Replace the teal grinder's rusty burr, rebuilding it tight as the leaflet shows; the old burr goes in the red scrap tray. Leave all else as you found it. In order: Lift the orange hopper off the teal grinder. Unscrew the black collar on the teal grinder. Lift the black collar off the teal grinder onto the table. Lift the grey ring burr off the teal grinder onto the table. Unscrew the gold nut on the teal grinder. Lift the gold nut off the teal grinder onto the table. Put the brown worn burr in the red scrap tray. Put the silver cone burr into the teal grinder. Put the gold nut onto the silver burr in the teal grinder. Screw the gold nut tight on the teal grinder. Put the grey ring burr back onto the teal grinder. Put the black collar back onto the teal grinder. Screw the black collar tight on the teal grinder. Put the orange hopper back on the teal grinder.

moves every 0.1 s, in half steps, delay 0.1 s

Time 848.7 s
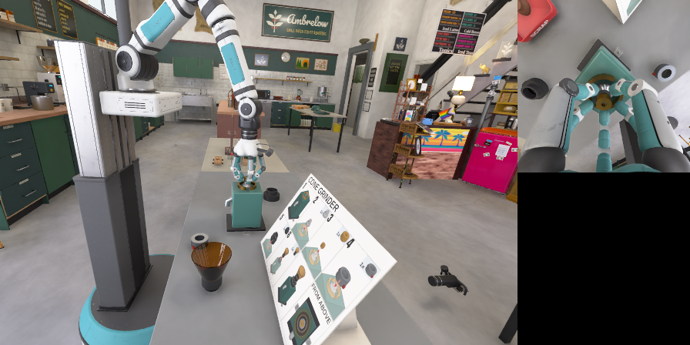C519 R495584463500600500400500509037t500474646i525492647m516522646r485522647l476491647e448432479

R496466498500498500500
R490462492500494500500
R483464483500488500500t500499500i501500500r499500500l499500500
R471476471500480500500t500496500i504498500m503503500r497503500l496499500
R460488461500472500500t500492500i508497500m505506500r495506500l493498500
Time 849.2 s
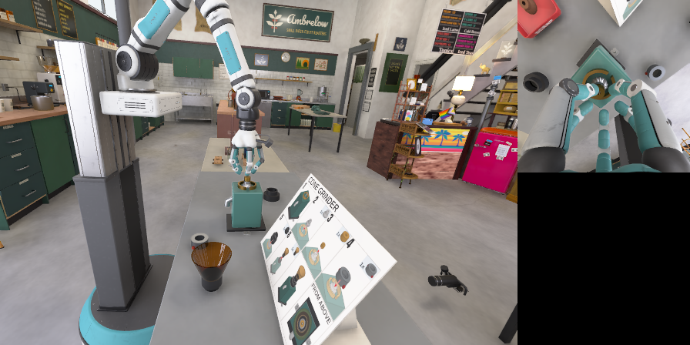C519 R491576460500600500400500500038t500473646i526492647m516522646r484522647l474491647e441426479

R453502453500466500500t500490500i510497500m506509500r494509500l490497500
R450514451500464500500t500489500i511496500m507510500r493510500l489497500
R450522448500464500500t500490500i510497500m506509500r494509500l490497500
R448528448500464500500
R448534448498464501500t500497500m502503500
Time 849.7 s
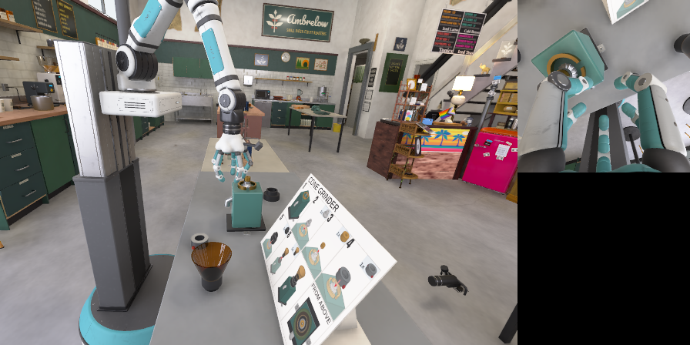C519 R478580446501600501405501467068t500458646i539487647m524534646r476534647l461487647e438426469

R449538449498464501500r499501500
R450548451500464500500
R452560452500468500500
R457572456500470500500
R460582461497472499500
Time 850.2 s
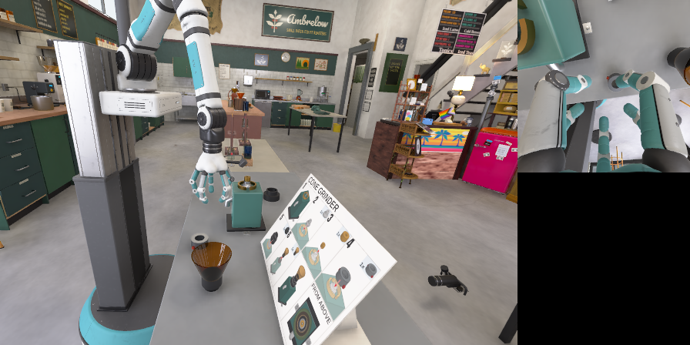C519 R465595433500600501420501439070t500457647i541487647m525535646r475535647l460487647e438437455

R463580466497476499500
R469572472500480500500
R478554478500486500500
R483534487499490498500
R490516495
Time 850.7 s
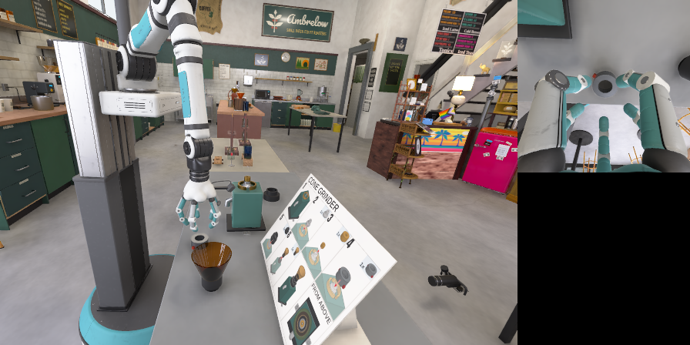C519 R458613426500600501432501427070t500457647i541487647m525535646r475535647l459487647e440451443

hold
R498498501498500501500
hold
hold
R498502501
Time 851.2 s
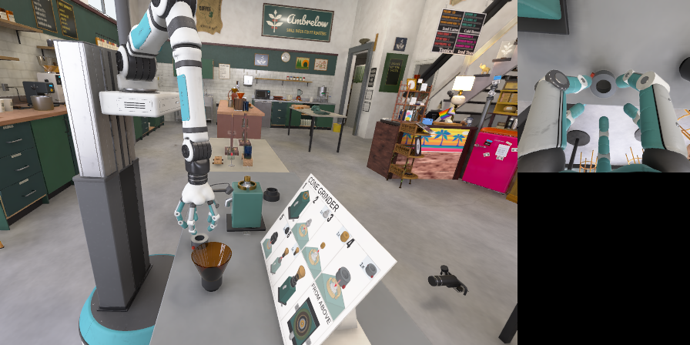C519 R458613425500600500432500426070t500457646i541487647m525535646r475535647l459487647e440452443

R498508501
R498518501
R498526501
R498534501
R498538501
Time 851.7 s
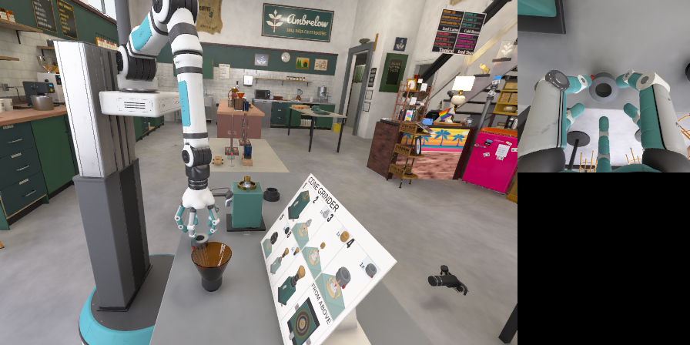C519 R458619425500600500432500426070t500457646i541487647m525535646r475535647l459487647e442457442

R498536501
R498530501t500502500i498500500m499499500r501498500l502501500
R498520501t500505500i495501500m497496500r503495500l505502500
R497512502
Rt500505500i495502500m497496500r503495500l505501500
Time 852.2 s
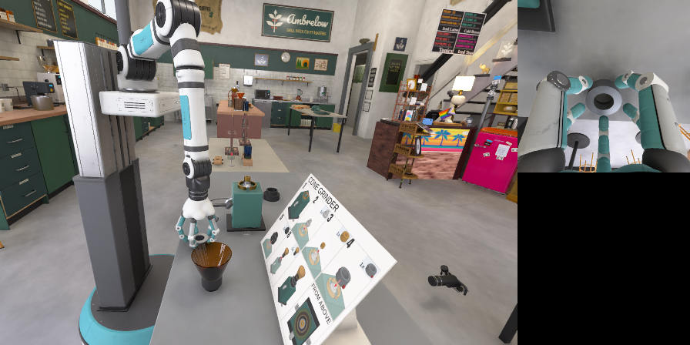C519 R458627425500600500432500426062t500461646i537487647m523532646r477531647l463488647e443464440

Rt500505500i495502500m497496500r503495500l505501500
Rt500505500i495502500m497496500r503496500l505501500
Rt500505500i495502500m497496500r504496500l505502500
Rt500499500i501500500m497496500r501499500l505502500
Rm497496500l500500499
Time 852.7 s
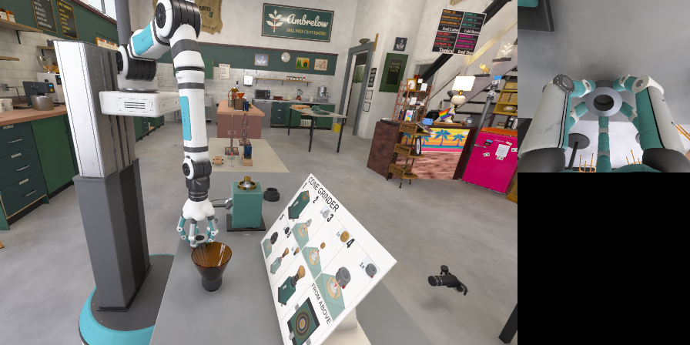C519 R457627426500600500432500426053t500465647i535489647m520527647r480528648l468490647e443464440

Rt500505498i492502497m497495498r505493497l506502497
Rt500514495i481506493m491487493r511485492l517505493
Rt500520492i473509488m485480488r517478487l526509488
Rt500521491i472510486m484478486r518477485l528509486
Rl527508486
R498492501l527507486
R499482503t500519492r517477486
